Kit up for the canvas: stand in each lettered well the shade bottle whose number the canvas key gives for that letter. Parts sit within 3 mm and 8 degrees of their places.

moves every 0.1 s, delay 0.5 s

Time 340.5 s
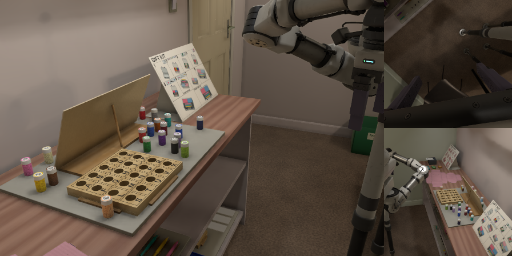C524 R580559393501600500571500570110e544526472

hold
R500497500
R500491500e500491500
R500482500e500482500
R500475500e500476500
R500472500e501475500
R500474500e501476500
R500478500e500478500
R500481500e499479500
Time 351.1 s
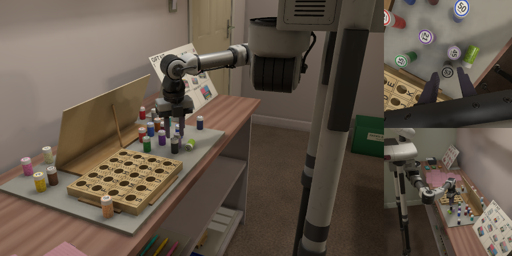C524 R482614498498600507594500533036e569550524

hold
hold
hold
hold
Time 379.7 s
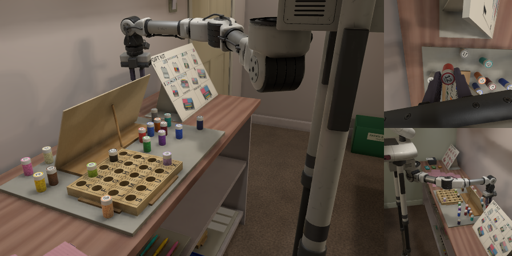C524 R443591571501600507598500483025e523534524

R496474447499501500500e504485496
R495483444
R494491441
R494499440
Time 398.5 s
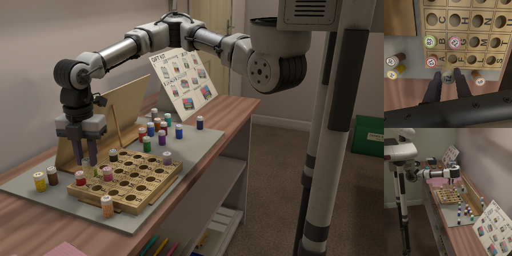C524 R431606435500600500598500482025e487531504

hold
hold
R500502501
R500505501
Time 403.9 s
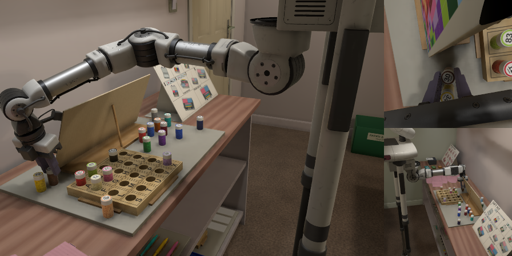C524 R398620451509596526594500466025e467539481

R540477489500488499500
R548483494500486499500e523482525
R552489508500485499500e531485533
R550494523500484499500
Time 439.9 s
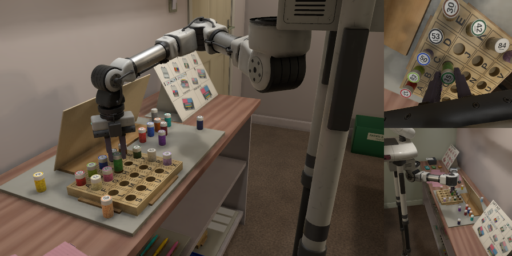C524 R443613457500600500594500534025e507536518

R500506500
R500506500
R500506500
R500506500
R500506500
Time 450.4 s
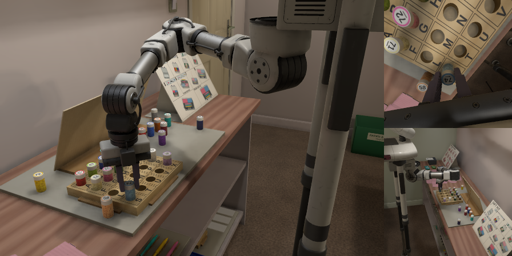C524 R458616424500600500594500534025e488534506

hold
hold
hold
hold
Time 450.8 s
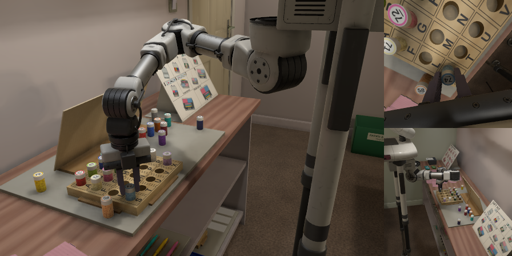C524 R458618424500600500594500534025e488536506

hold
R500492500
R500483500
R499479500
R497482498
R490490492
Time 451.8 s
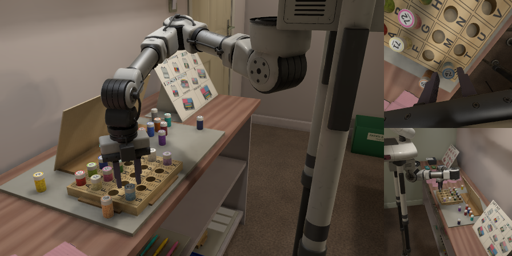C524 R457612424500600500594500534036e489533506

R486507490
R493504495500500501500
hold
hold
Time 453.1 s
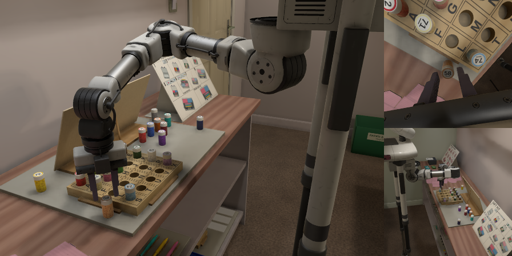C524 R445616415500600500594500534036e478536496

hold
hold
R500500500500500500492
hold
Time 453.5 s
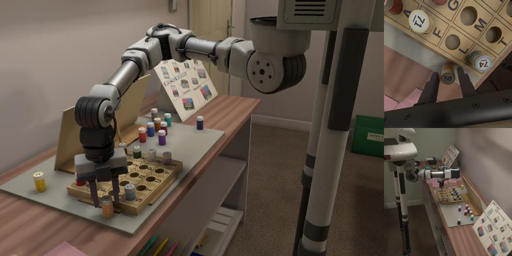C524 R445620415500600500594500534036e477538496

hold
R500490500
R500480500
R500475500
R500478502
R500485511
R500493522
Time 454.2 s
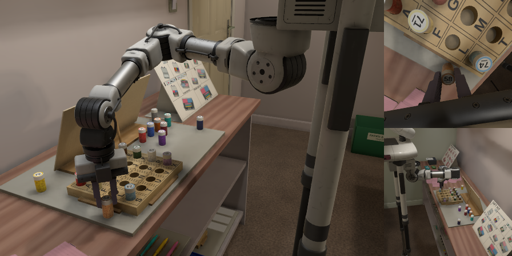C524 R445620415500600500594500534025e477538496

R501500528
R501505529
R501507524
R500507518
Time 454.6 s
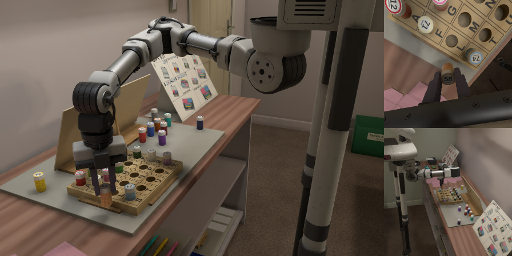C524 R445611415500600500594500534025e479533496

R500504510
hold
hold
hold
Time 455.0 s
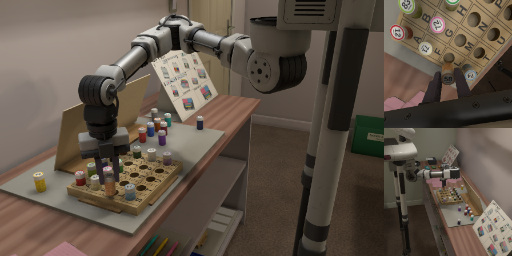C524 R445611425500600500594500534025e485532503

R500501500
R500503500
R500506500
R500506500
R500506500
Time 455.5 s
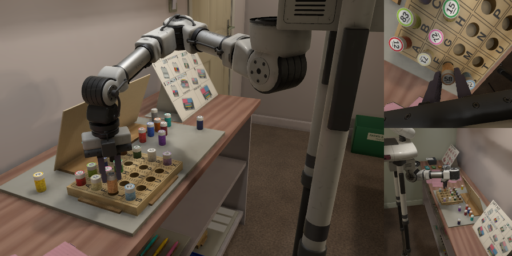C524 R446613430500600500594500534025e489533506

R500506500
R500506500
R500506500
R501505500
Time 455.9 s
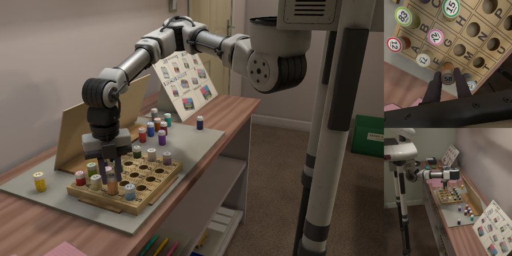C524 R445615430500600500594500534025e488533506

R501505500
R500503500500500500511
hold
hold
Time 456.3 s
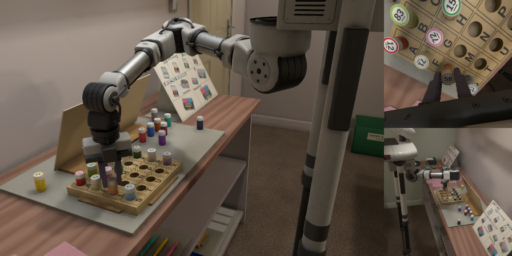C524 R445617430500600500594500534025e488535506

hold
hold
hold
hold
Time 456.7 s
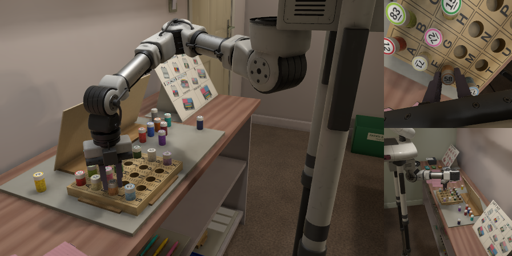C524 R445619430500600500594500534025e488536506

hold
R500490500
R500480500e503493501
R497477501
R492481502
R481489505
R470496507
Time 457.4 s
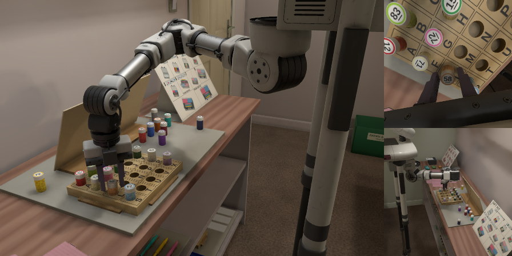C524 R445619430500600500594500534036e488536506

R459502510
R451504512
R446505513
R443505514
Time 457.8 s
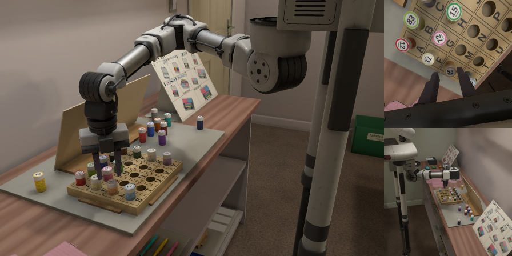C524 R443610430500600500594500534036e489532506

R444506514
R446506514
R451505512
R458505510
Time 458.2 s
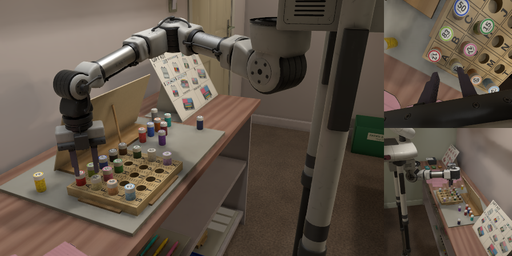C524 R429610434500600500594500534036e485534503

R469504507
R479503505
R490501503
R496500501
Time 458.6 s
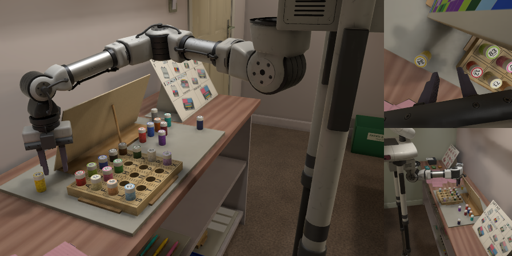C524 R404613440500600500594500534036e476538494

hold
hold
hold
hold
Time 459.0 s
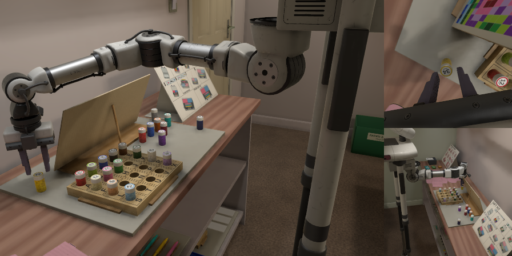C524 R393614442500600500594500534036e470541487

R500505500
R500511501
R500515500
R500515500500499500484
R500511500
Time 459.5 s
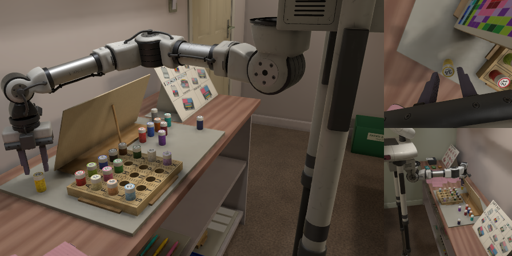C524 R392614442500600500594500534036e470541486

R500506501
R500502500
hold
hold
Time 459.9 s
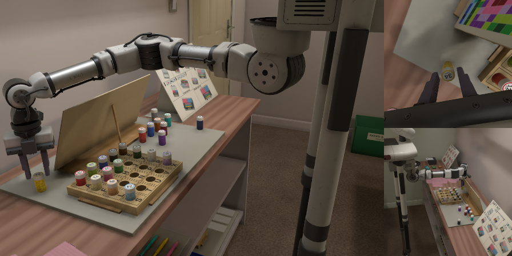C524 R392617443500600500594500534036e470543486

hold
R500500500500500499493
hold
hold
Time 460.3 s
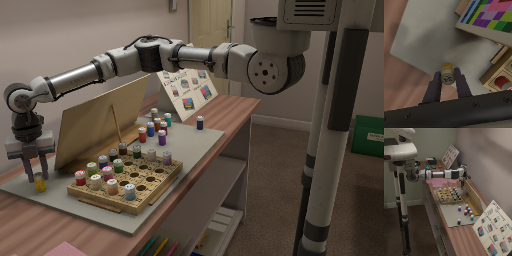C524 R392620443500600500594500534025e470545486

R503491499
R507481498
R513471496
R520468493
R529468491
R538472489
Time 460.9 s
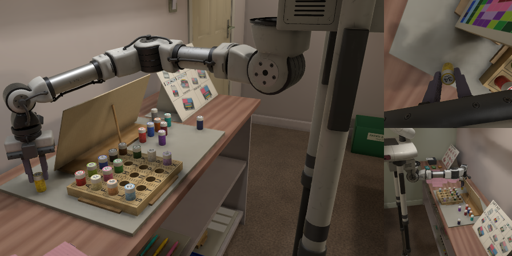C524 R392620443500600500594500534025e469545485

R548479489
R555486491499501500500
R559492495
R560497500
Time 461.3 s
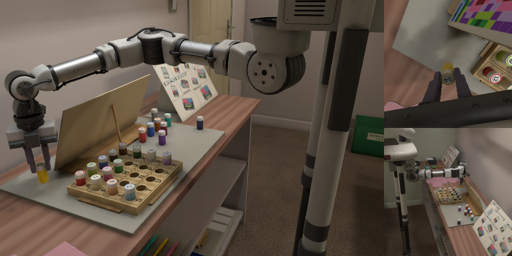C524 R397611441500600500594500534025e472539489

R560500505
R560501510
R559502515e541498528
R557505520
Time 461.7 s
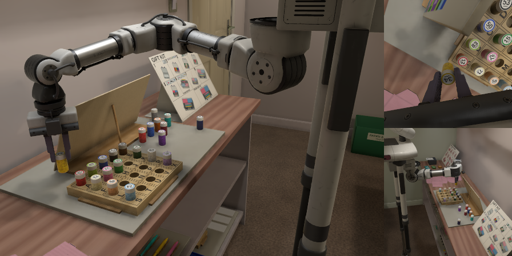C524 R415601437499600500594500534025e481531498

R554510525
R551515528
R544520528
R536523525
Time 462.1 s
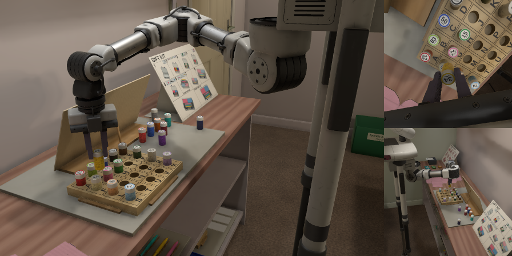C524 R439601439499600500594501534025e494527509

R525520518
R515514511
R506507505
hold
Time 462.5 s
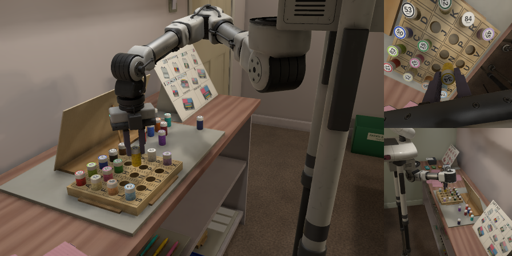C524 R459603447499600500594501534025e514527520

hold
hold
R500500500
R500502500
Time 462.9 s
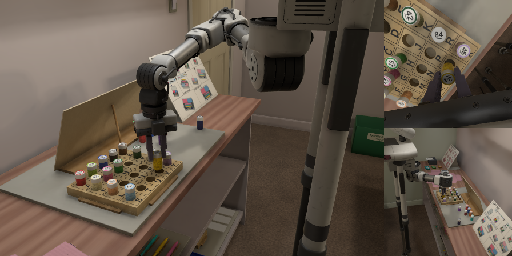C524 R472612456500600500594500534025e527530524

R500504499
R500506499
R500506500
R500505500
R499505500
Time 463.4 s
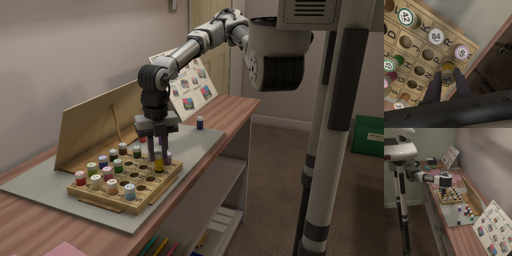C524 R473613457500600500594500534025e528530524

R500505500
R500505500
R501505500
R500505500
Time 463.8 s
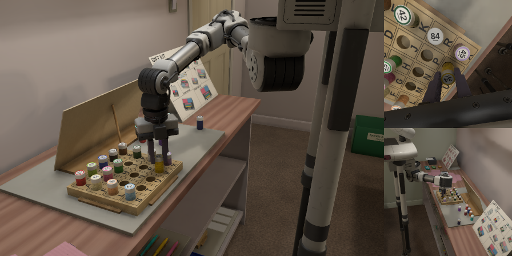C524 R473615457500600500594500533025e527531524

R500504500
R500503500500500500511
hold
hold
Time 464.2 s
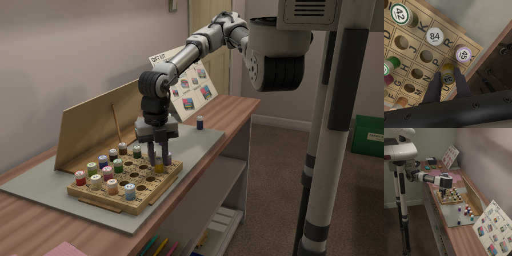C524 R473617457500600500594500534025e526532525

hold
hold
hold
hold
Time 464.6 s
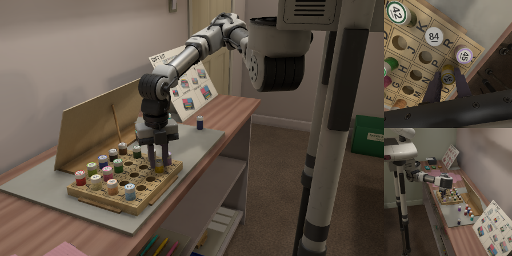C524 R473619457500600500594500534025e526533525

hold
R500490500
R500479501
R502475507
R505478514
R508488525
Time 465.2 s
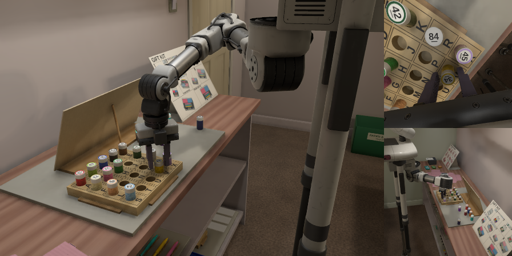C524 R473619457500600500594500534036e526533525

R512497536
R516503546e554501503
R518504551e557502500
R519504554
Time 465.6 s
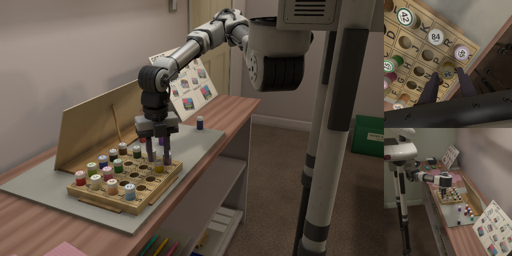C524 R473612457500600500594500534036e529529525

R519504556
R520504557
R520504557500500499500
R520503557
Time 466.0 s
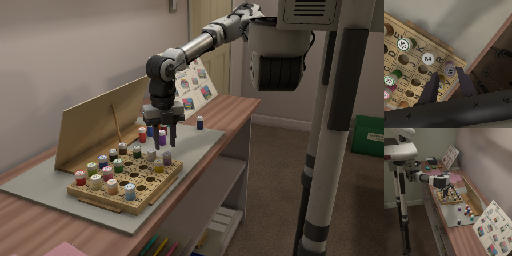C524 R477609468500600500594500534036e546527526

R519503557
R520503557e526506491
R520504557
R519504556
